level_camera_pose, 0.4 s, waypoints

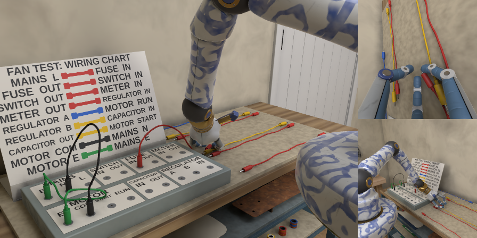R 96 430 999, 20 67 72, -18 75 -64, 20, tips 0 -18 147, 16 9 147, -16 9 146. Base. Camera 461, 0 34 94, 100 0 0
R524607500520567572482575436020t500500500i500500500m500500500 B500500500

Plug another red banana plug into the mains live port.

R522607501517567573485575435020i499501500m500500501
